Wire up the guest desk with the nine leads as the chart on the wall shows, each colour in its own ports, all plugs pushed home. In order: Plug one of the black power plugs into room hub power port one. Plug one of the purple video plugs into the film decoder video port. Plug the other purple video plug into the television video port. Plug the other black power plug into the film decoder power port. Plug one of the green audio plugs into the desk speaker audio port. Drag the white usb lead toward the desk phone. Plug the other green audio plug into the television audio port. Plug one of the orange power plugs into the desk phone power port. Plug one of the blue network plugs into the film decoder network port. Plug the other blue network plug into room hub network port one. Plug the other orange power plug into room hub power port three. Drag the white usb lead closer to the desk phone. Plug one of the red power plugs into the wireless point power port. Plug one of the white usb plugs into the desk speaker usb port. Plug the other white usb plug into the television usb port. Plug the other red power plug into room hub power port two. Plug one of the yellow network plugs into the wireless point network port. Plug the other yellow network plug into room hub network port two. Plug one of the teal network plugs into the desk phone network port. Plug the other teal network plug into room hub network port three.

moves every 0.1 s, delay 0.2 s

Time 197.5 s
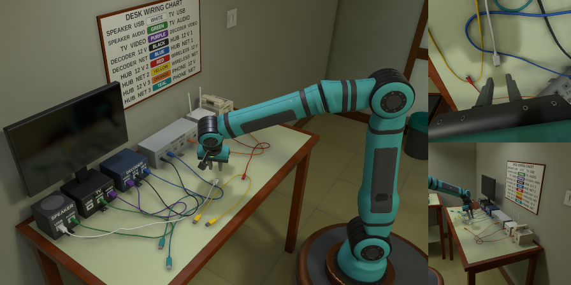C533 R499715537508592537402500522027

hold
R500502498504501500500
R500507497508503499500
R500514495512505497500
R500519494515506496500
R500524494516507496500
R501525495514506496500
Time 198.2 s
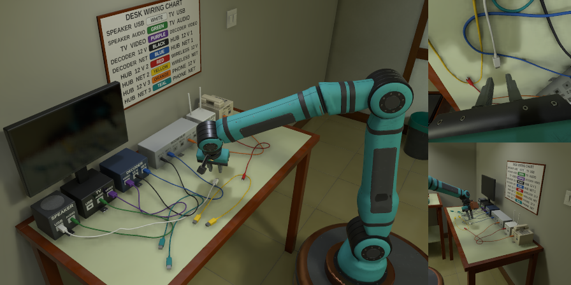C533 R499717536510590543403500524027

R501524497510504497500
R501520498506502498500
R501513499503501499500
hold
hold
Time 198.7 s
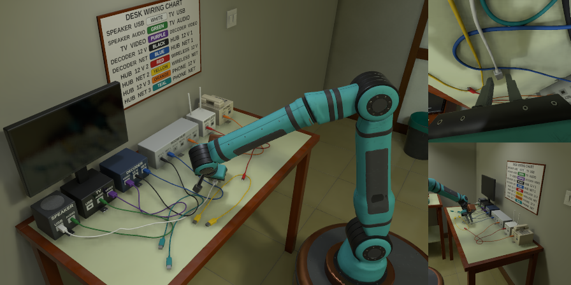C533 R499726534518580557405500531027

hold
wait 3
R501499500500500500473
hold
hold
hold
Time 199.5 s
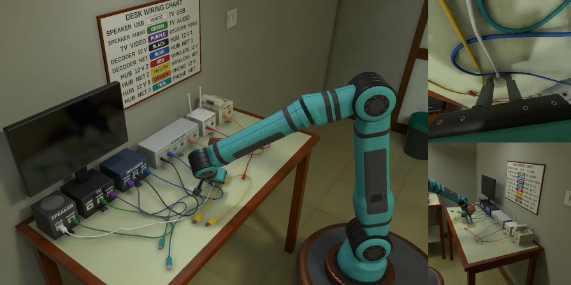C533 R499728534519580557405500531023

R497494497500499500500
R492487494500497500500
R485475488500494500500
R480464482500490500500
R487458476500486501500
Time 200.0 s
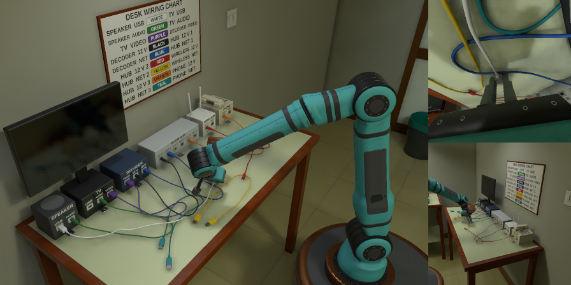C533 R497726533518580558405500530015

R505459470500482501500
R526466467500481501500
R542476464500482500500
R539480459500483500500
R520477452500484500500
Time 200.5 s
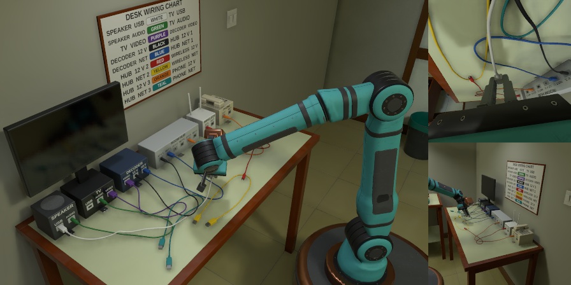C533 R498712523505580560400500509015

R496470447500484500500
R476466446499486500500
R464465448499487500500
R456466451499488500500
R451468453500488500500
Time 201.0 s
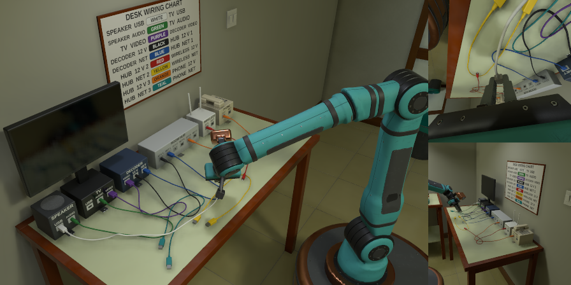C533 R501701503492579560401500487015

R447471455500488500500
R444475457500487500500
R440480460500487501500
R437486464500487501500
R433492468500487501500
